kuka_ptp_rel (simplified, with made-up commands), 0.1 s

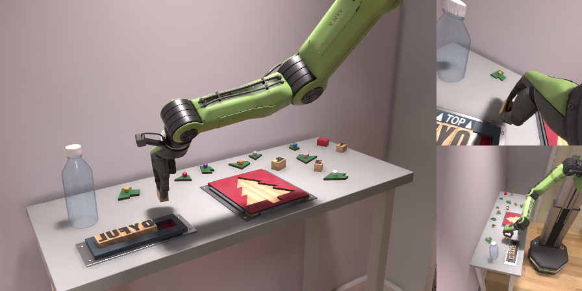R joints 0 39 83 -87 102, 380 -538 70, 6 -5 -100, -21 -98 3, 18, tips 15 24 124, 15 68 125, 7 45 63, -11 43 56. Torso joints 887. Base. Camera 750 307 491, -50 -80 -33, -84 54 -3

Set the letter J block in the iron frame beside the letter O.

PTP_REL {A1 0.41, A2 -0.20, A3 -0.42, A4 0.07, A5 -0.29}
GRIP(2.5)
SET_base({forward -10.5, left -0.2, turn_left 2.68})
